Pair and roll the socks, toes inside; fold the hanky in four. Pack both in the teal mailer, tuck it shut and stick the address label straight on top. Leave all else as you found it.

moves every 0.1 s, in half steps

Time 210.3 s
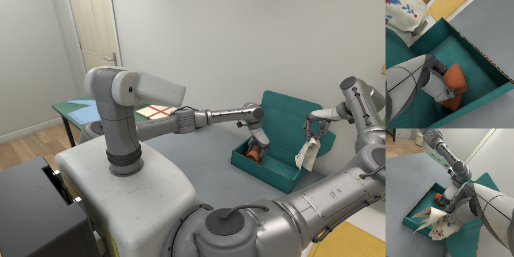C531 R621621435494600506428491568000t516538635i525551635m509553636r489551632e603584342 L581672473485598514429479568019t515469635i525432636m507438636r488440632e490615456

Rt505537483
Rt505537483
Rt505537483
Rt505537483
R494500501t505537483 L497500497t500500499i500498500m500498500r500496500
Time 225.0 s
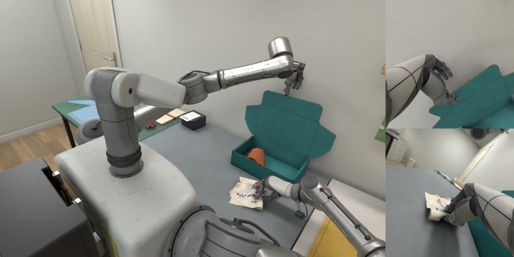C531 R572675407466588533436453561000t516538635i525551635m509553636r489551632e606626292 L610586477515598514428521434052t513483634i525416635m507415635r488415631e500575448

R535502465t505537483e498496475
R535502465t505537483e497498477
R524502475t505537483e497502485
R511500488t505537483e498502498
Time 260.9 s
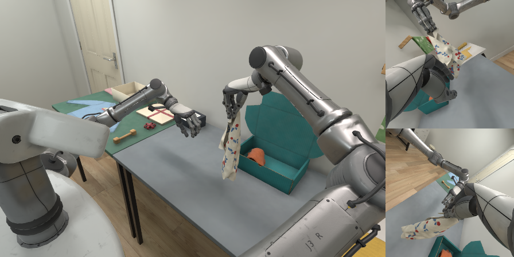C531 R536585415499599517418490556000t518548635i527555636m507555637r488547630e573565313 L499631457533591474429542556029t515472634i524427635m507426635r488426632e396619441

Rt505536482
R501496494t505536482 L499496494
R503496495t505536482
Rt505536482 L501496496
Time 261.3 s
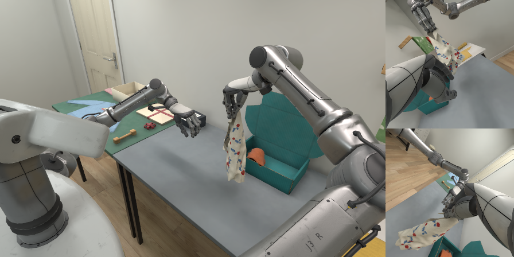C531 R536585415499599517418490556000t518548635i527555636m507555637r488547630e573565313 L499631456533591474429542556029t515472634i524427635m507426635r488426632e396619441

Rt505536483 Le506494501
Rt505536483
Rt505536482
Rt505536482
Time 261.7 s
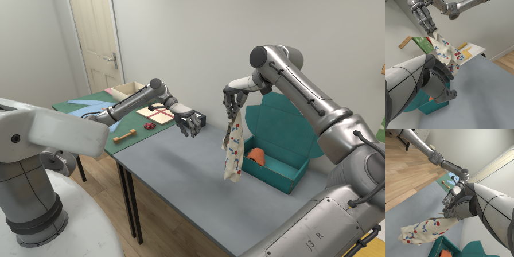C531 R536585415499599517418490556000t518548635i527555636m507555637r488547630e573564313 L499631456533591474429542556029t515472634i524427635m507426635r488426632e396618441

Rt505536482
Rt505536482
Rt505536483
Rt505536483
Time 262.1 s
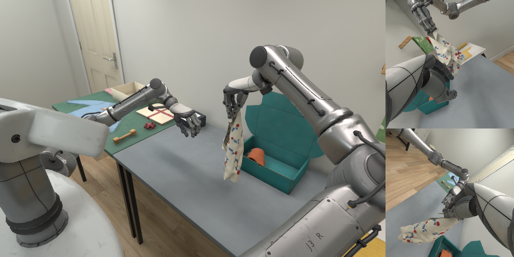C531 R536585415499599517418490556000t518548635i527555636m507555637r488547630e573564313 L499631456533591474429542556029t515472634i524427635m507426635r488426632e396618441

Rt505536483
Rt505536482
Rt505536482
Rt505536482
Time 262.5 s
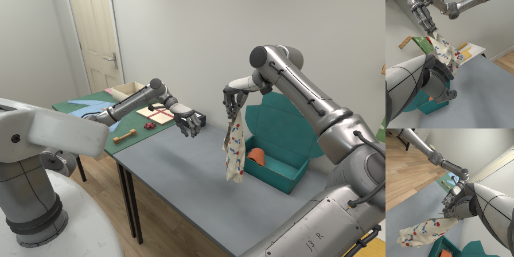C531 R536585415499599517418490556000t518548635i527555636m507555637r488547630e573564313 L499631456533591474429542556029t515472634i524427635m507426635r488426632e396618441

Rt505536482
Rt505536483
Rt505536483
Rt505536483
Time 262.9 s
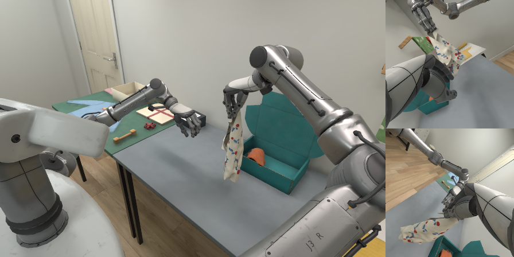C531 R536585415499599517418490556000t518548635i527555636m507555637r488547630e573564313 L499631456533591474429542556029t515472634i524427635m507426635r488426632e396618441

Rt505536482
Rt505536482
Rt505536482
Rt505536482
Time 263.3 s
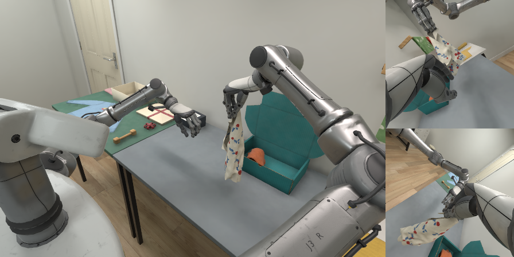C531 R536585415499599517418490556000t518548635i527555636m507555637r488547630e573564313 L499631456533591474429542556029t515472634i524427635m507426635r488426632e396618441

Rt505536483
Rt505536483
Rt505536482
Rt505536482 L500496490504500499500
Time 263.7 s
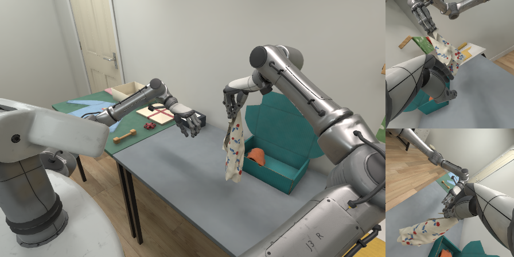C531 R536585415499599517418490556000t518548635i527555636m507555637r488547630e573564313 L499631456533591474429542556029t515472634i524427635m507426635r488426632e396618441

Rt505536482 L504488464515500495500
Rt505536482 L506482440527500492500
Rt505536483 L506478428533500491500
Rt505536483 L506480428535500492500
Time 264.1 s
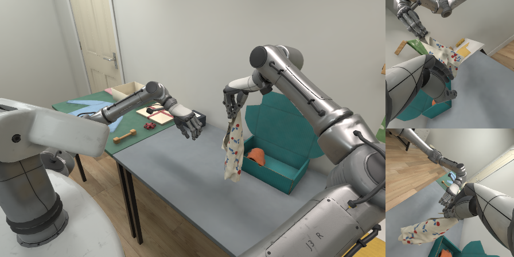C531 R536584415499599517418490556000t518548635i527555636m507555637r488547630e573564313 L501629447537592489430535563029t515472634i524427635m507426635r488426632e390617441

Rt505536483 L508482428535500492500
Rt505536482 L510482428533502491500
Rt505536482 L510482428533502491500
Rt505536482 L508482430533500491500
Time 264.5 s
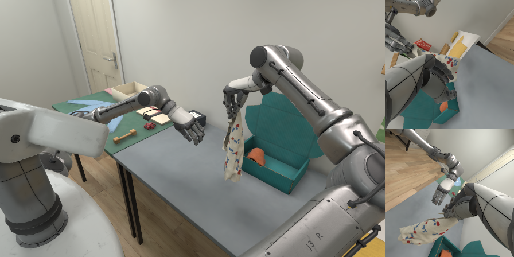C531 R536585415499599517418490556000t518548635i527555636m507555637r488547630e573565313 L503625436542591509432525569029t515472634i524427635m507426635r488426632e385614440

Rt505536482 L508482430533500491500
R499498496t505536483 L507484436528500492500
Rt505536483 L505490460
Rt505536482 L501496486505502497500
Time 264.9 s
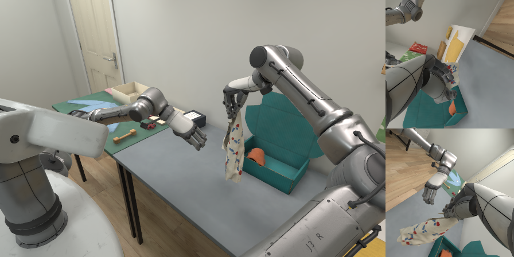C531 R536585414499599517418490556000t518548635i527555636m507555637r488547630e573565313 L504622423546584528433512573030t515472634i524427635m507426635r488426632e386613441

Rt505536482
Rt505536482 L498500498500500500500
Rt505536482
Rt505536483 L501498496
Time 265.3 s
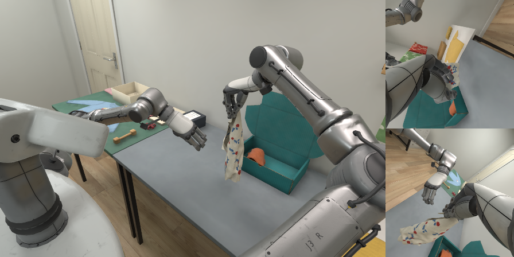C531 R536585415499599517418490556000t518548635i527555636m507555637r488547630e573565313 L504622423546584528433512573030t515472634i524427635m507426635r488426632e385613441

Rt505536483
Rt505536483
Rt505536482 L500500498
Rt505536482
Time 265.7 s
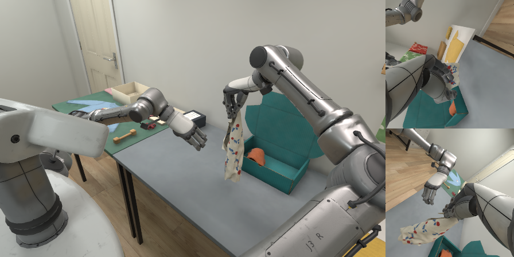C531 R536585415499599517418490556000t518548635i527555636m507555637r488547630e573565313 L504622423546584528433512573030t515472634i524427635m507426635r488426632e386613441

Rt505536482
Rt505536482 L500498498
Rt505536483
Rt505536483
Rt505536482
Rt505536482 L479498518495500503500
Rt505536482 L450496548488500508500
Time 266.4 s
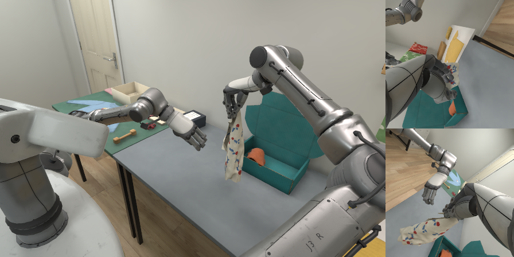C531 R536585415499599517418490556000t518548635i527555636m507555637r488547630e573565313 L503623425546585527433513573030t515472634i524427635m507426635r488426632e384612440

Rt505536482 L429496568483500511500
Rt505536483 L424496573481500512500
R492500519500510498500t505536483 L426498573481500512500
R483500547500522498500t505536483 L428496574481500512500
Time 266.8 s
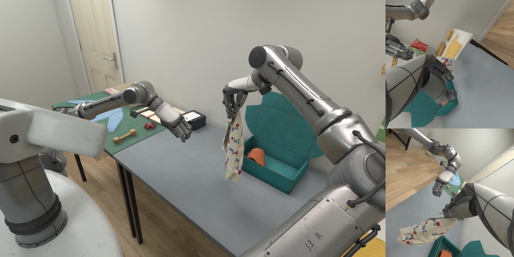C531 R536585416500598517419490558000t518548635i527555636m507555637r488547630e573564314 L488622439540590516432517571030t515472634i524427635m507426635r488426632e372607437

R472500567500530500500t505536482 L430498574480498514500
R471500573500532500500t505536482e458478550 L435500577478498514500
R471502571500532498500t504536482 L447500580475498513500e517492508
R474500570500532498500t504536483 L460500583470496514500
